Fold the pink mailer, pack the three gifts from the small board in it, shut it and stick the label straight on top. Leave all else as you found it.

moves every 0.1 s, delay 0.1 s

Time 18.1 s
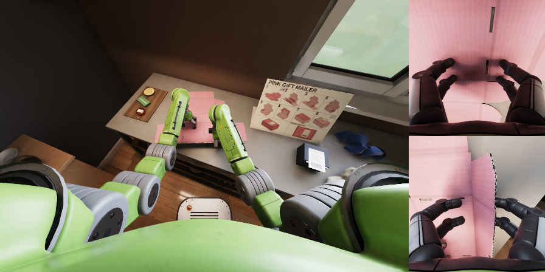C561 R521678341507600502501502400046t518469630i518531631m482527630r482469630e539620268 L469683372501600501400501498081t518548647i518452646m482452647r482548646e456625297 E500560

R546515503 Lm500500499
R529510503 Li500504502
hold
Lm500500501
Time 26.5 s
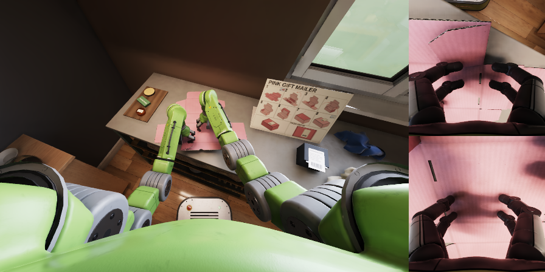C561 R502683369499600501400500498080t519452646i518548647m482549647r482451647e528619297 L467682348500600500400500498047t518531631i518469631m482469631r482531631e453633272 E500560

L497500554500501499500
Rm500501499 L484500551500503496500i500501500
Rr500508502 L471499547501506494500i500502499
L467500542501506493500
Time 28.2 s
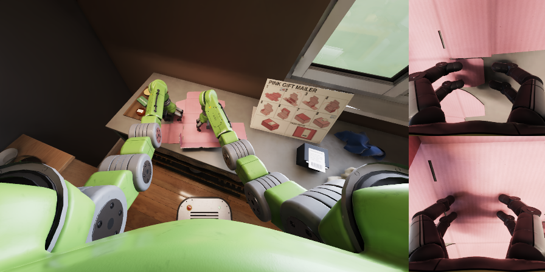C561 R502683368500600501400500498080t519452646i518548647m482548647r482451647e528618296 L449683386516599499402516511046t518531631i518469631m482469631r482531631e444610312 E500560

hold
Rr500511502
Rm500499500 L500503502
L499507503499501500500
L498511504
Rr500512502 L499512504500502500500
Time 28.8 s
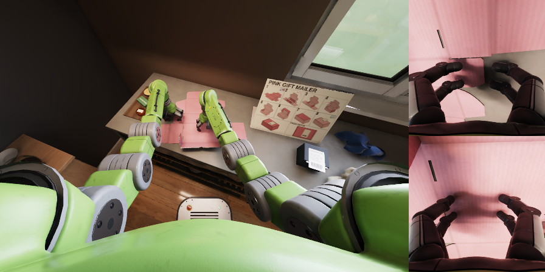C561 R502683368500600501400500498080t519452646i518548647m482548647r482451647e528618296 L448684387516599498402516512046t518531631i518469631m482469631r482531631e443609314 E500560

Ri500507501 L501511502500503500500
L504508502500503500500
L507505502500504500500
Rm500498500r500512501 L508505501499504500500
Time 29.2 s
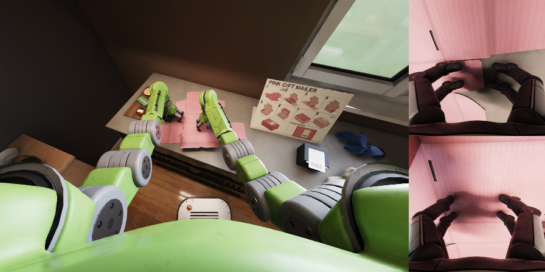C561 R502683369500600501400500498080t519452646i518548647m482548647r482451647e528618297 L449687387515599498402515516046t518531630i518469631m482469631r482531630e444609314 E500560

L507504501499504499500
L505504501503504499500
L502503501508503499500
Rr500512502 L501502501512500498500
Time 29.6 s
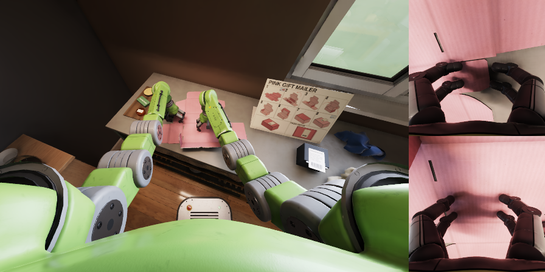C561 R502683368500600501400500498080t519452646i518548646m482548647r482451646e528618296 L451687387515599501404514522046t518531630i518469631m482469631r482533631e445614310 E500560

L501502502514497498500
L502502503510492498500r500497499
L502503505505486497500
L502504507501484497500t500499500
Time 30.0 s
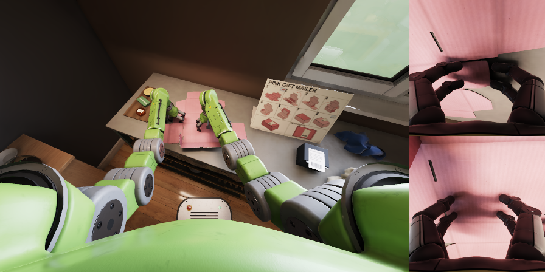C561 R503683369500600501400500498080t519452646i518548647m482548647r482452646e528618297 L452686387516597518402513517047t518531631i518469631m482469631r482532631e445623300 E500560

Rr500513502 L501504507499484498500r500499500
L500502507496484498500
L500500506493486498500r500501500
L501497506493490498500
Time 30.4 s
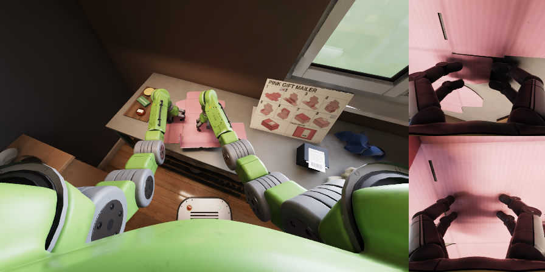C561 R502683369500600501400500498080t519452646i518548646m482548647r482452646e528618297 L452685389514597520401516496046t518531631i518469631m482469631r482530630e446622301 E500560

Rm500498500 L502494505495494499500t500498500
L503492504
L505490503499499499500t500496499
L508488503499501499500
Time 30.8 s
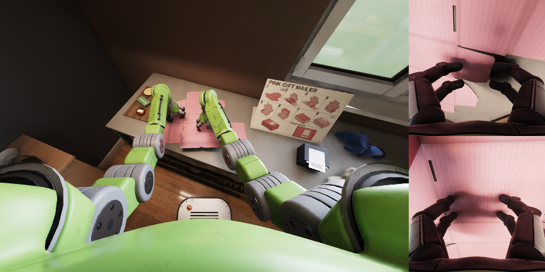C561 R503683368500600501400500498080t519452646i518548646m482547647r482451646e528618296 L452682390514598514403516484049t518534632i518469631m482469631r482531630e446618305 E500560

Rm500499500 L512487502499502500500t500495498
R501522498 L515488502500503500500t500494498
Rr500514501 L516490502500504500500t500493498
L509493501497505499500t500492498
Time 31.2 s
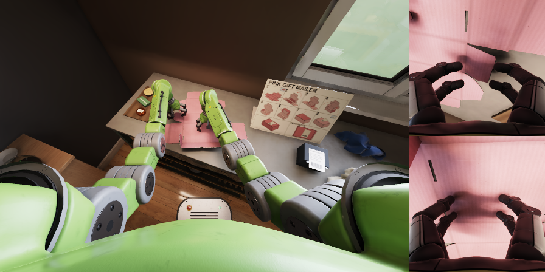C561 R503683368500600501400500498080t519452646i518548646m482547646r482451647e529618297 L456675390514598514402516488050t518535631i518469631m482469631r482531630e448616305 E500560

Rm500501500 L498498501494506499500t500492499
Ri500507501 L486509501492507499500t500494499
L479520501492507500500t500500501
L482530501495505500500t500504501
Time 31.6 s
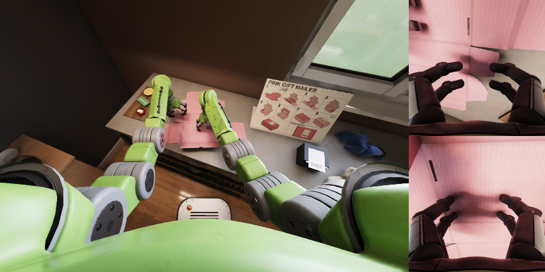C561 R502683368500600501400500498081t519452646i518549646m482548646r482453646e528618296 L453675388516599504401516496041t518526629i518469631m482469631r482531630e445610311 E500560

L491535502
L506526502
Ri500505501r500513502 L520510503
Ri500505502r500513502 L522496503
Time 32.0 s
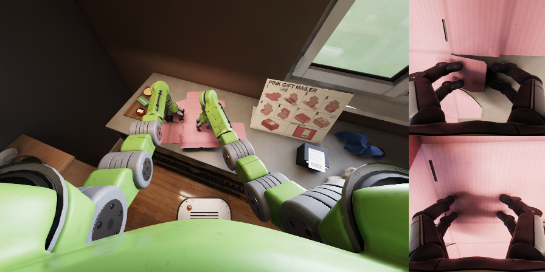C561 R503683368500600501400500498081t519452646i518549646m482548646r482452646e529619296 L453686388516599500401516499046t518530630i518469631m482469631r482531630e446610313 E500560

L517487503
Rm500500501 L515483504
L517483503
L521486503r500499500
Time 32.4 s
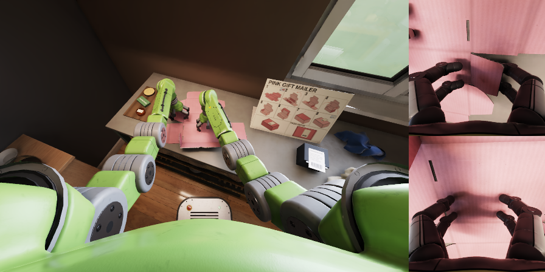C561 R502683368500600501400500498080t519452646i518548646m482548646r482452646e528618296 L460681388515599501401515499046t518531631i518469631m482469631r482532630e449610312 E500560

L524491503
Rm500501500 L525497504
Rr500514502 L526503504
L525509503
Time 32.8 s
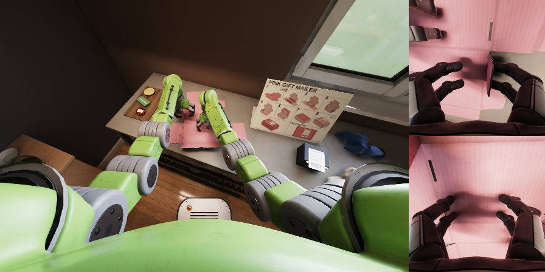C561 R502683368499600501400499498080t519452646i518548647m482548647r482452646e528618296 L471676389515599501401515499046t518531631i518469631m482469631r482532630e455608313 E500560

L523515503
L519519503
L515522503
Ri500505501 L509518502
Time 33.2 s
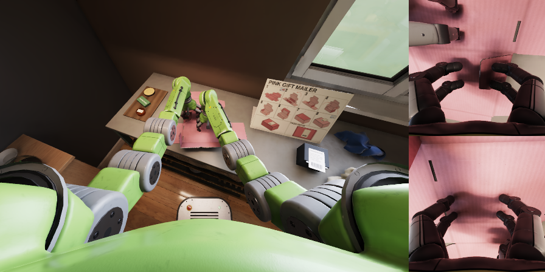C561 R502683368500600501400500498080t519452646i518548647m482548647r482452647e528618296 L480681389515599500401515499046t518531631i518469631m482469631r482531630e459606315 E500560

hold
hold
Rm500501499 L499503503r500500501
hold
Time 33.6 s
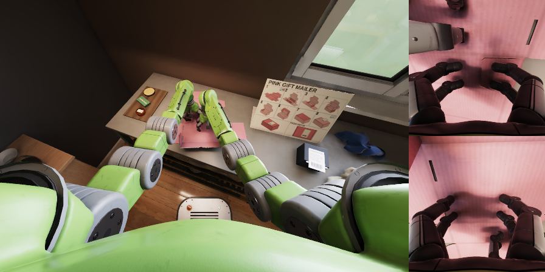C561 R502683368500600501400500498080t519452646i518548647m482548647r482452647e528618296 L482684389516599501401516499046t518531631i518469631m482469631r482531630e460606315 E500560

hold
Rm500500501 L483488507499500504500
Rm500499501 L466475509499500508500
L454482503499500510500e487506494
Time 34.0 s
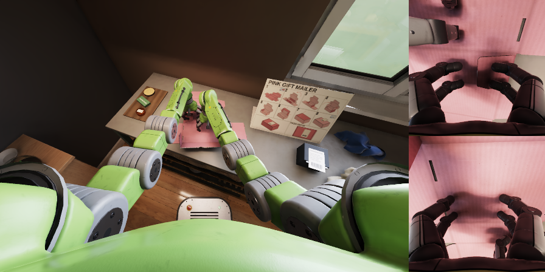C561 R502683368500600501400500498081t519452646i518549646m482549647r482452646e528618296 L475678390510600501400510498046t518531631i518469631m482469631r482531631e458605315 E500560

Rm500499500 L452498495499500510500e487516490
Ri500504501 L468503496499500507500
L488502500
Rm500499500
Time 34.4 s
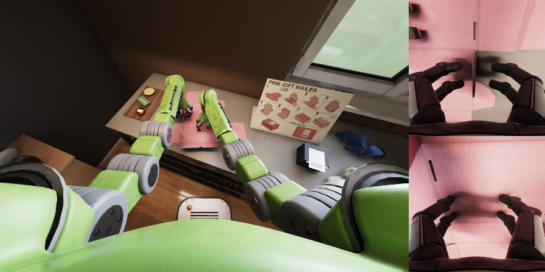C561 R503683368500600501400500498080t519452646i518548646m482548647r482451647e528618296 L462677388500600500400500498046t518531631i518469631m482469631r482531631e454609312 E500560

hold
hold
hold
Lt500510508i500506503m500506503r500494503
hold
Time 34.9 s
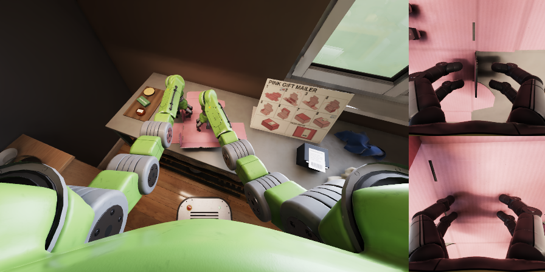C561 R502683368500600501400500498080t519452646i518548646m482548646r482452647e528618296 L462677388500600500400500498046t518531631i518469631m482469631r482531631e454609312 E500560

Lt500509506i500506503m500508501r500492501
Lt500504503i500502503m500512495r500488495
Rm500498500r500514501 Lt500502502i500499503m500512495r500488495
Ri500504502 Li500498503m500512494r500488494
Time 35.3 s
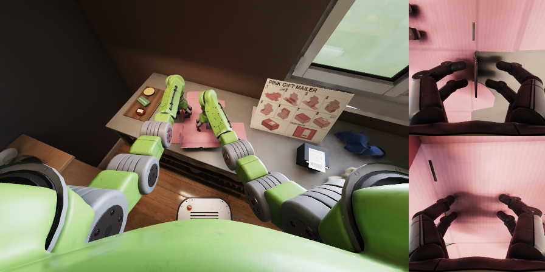C561 R502683368500600501400500498080t519452646i518548646m482548646r482452647e528618296 L462677388500600500400500498052t518542639i518474635m482480631r482520631e454609312 E500560

Lt500501501i500497503m500511493r500489493
Lt500501501i500497503m500511493r500489493
Li500497503m500510495r500490494
Rm500499501 Li500496503m500509496r500491495
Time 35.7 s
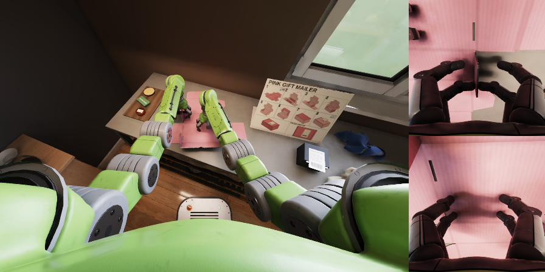C561 R502683368500600501400500498080t519452646i518549646m482547646r482452646e528618296 L462677388500600500400500498057t518543641i518470639m482492624r482508624e454609312 E500560

Li500496503m500509495r500491494
Lt500501501i500496503
L499502502i500496503
L499498496i500495502
Rm500500501 L499494490i500495502
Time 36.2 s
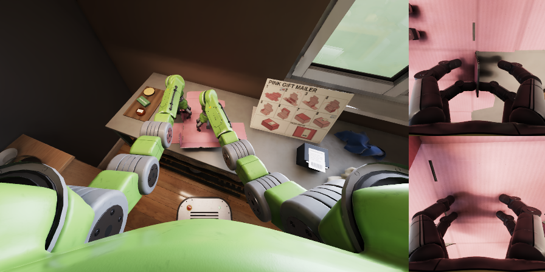C561 R502683368499600501400499498080t519452646i518548647m482547647r482452646e528618296 L462676387500600500400500498065t518545642i518464644m482492625r482508625e454610311 E500560

Rm500501500r500514502 L500493486
Ri500503501 L500495484
L500497483
L500499482
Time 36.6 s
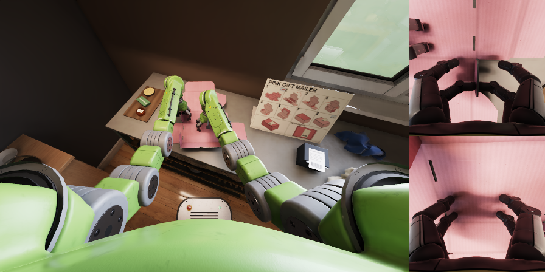C561 R502683368499600501400499498080t519452646i518549647m482547647r482452646e528618296 L462672380500600501400500499068t518545642i518460645m482492624r482508625e454615304 E500560

L499502482
L499505482
L499507482
L499509482
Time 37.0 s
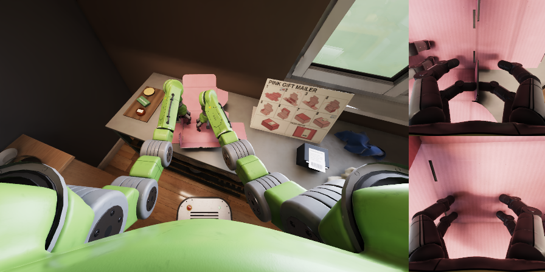C561 R502683368500600501400500498081t519452646i518549646m482547647r482452646e528618296 L462672372500600501400500499068t518545642i518460645m482492624r482509625e453620296 E500560

L499512483
Rm500501500 L499514484
Ri500502502 L499516485
Rm500502500 L499518487
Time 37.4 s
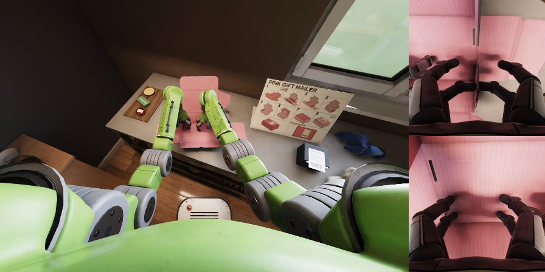C561 R502683368500600501400500498081t519452646i518549646m482547647r482452646e528618296 L462676364500600501400500499068t518545642i518460645m482492623r482509625e453625289 E500560

L499516493
L499514499
Rm500501500
Rm500499500 L499508503i500495502
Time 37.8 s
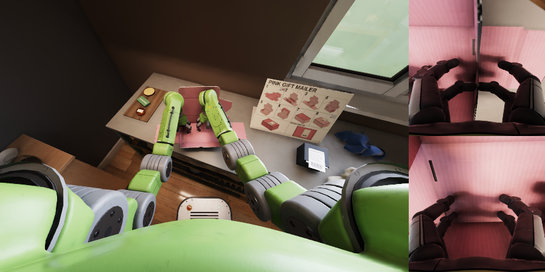C561 R502683369500600501400500498080t519452646i518549647m482549647r482452647e528618297 L462679362500600501400500499068t518545642i518460645m482492623r482509624e453627287 E500560

hold
hold
R500505496t500496500i500506501m500503500r500509502
R500488492i500507501r500508502 Lr500491495
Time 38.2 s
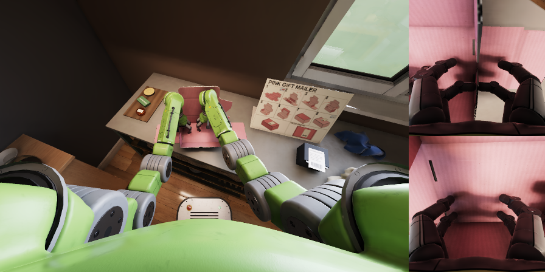C561 R503682368500600500400500498083t519451646i518551647m482549647r482455648e528618296 L462679361500600501400500499073t518545642i518455647m482492623r482509624e453627286 E500560

R498467484r500503501
R497453473i500500499m500502500r500493499
R496462455i500498499r500490498
R495478444r500490498
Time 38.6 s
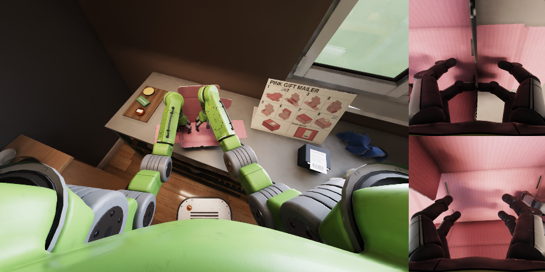C561 R502667354499600501400499497089t519448646i518553647m482552647r482454648e530619283 L463680360500600500400500499073t518545642i518455647m482492624r482508623e453626283 E500560

R495491437
R494498435
R494507435
R495515440
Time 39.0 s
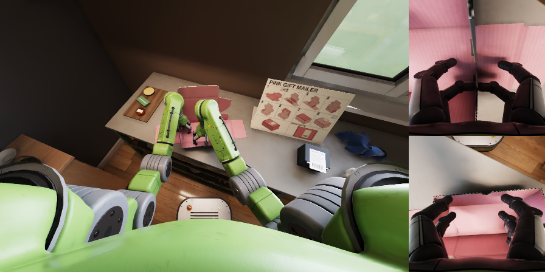C561 R499666328500600501400500498088t519448646i518552647m482552647r482448646e536625263 L462680361500600500400500499073t518545642i518455647m482492624r482508624e453626284 E500560

R497525458e513511469
R498531478499501500500e508512483 Le500499501
R499526493
R500515503
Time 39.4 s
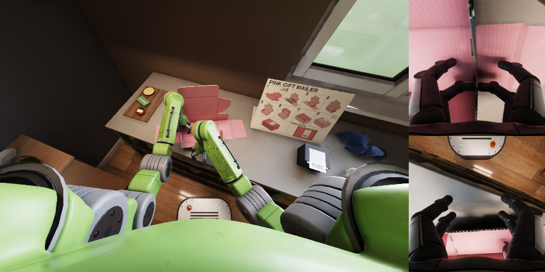C561 R498676317500600500400500498088t519448646i518552647m482552647r482448646e539628254 L462680361500600500400500498073t518545642i518455647m482492624r482508624e453626285 E500560

R500504512
R499497518
R499489522
R500485523
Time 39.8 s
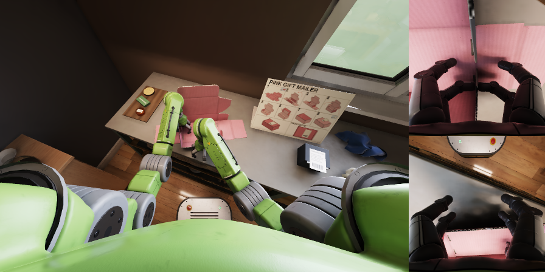C561 R498676324500600500400500498088t519448646i518552647m482552647r482448646e537628259 L462680361500600500400500498073t518545642i518455647m482492624r482508624e453626284 E500560

R500487524
R500492523
R500497518
R500500512
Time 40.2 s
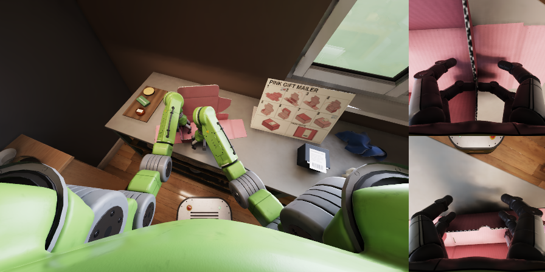C561 R498672333500600500400500498088t519448646i518552647m482552647r482448646e534625267 L462680361500600500400500498073t518545642i518455647m482492624r482508624e453626284 E500560

R500500506500500500500
hold
Rm500499500
hold
hold
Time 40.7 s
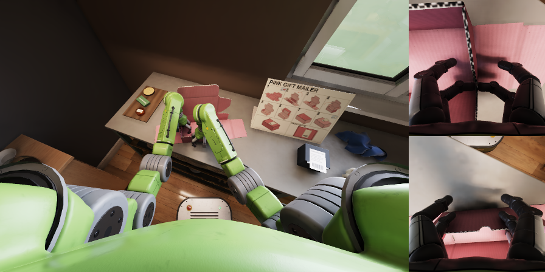C561 R498672335500600500400500498088t519448646i518552647m482552647r482448646e533625268 L462680361500600500400500498073t518545642i518455647m482492624r482508624e453626284 E500560

hold
R500500499
R501499497
R501499496
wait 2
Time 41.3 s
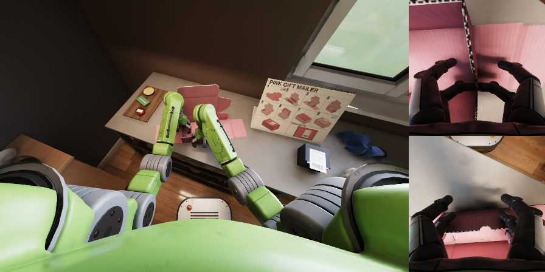C561 R498672334500600500400500498088t519448646i518552647m482552647r482448646e534625267 L462680361500600500400500498073t518545642i518455647m482492624r482508624e453626284 E500560

Lt500501500
Lt500491499i500513500
Lt500476499i500511501
Lt500476498i500516498
Lt500476496i500516497
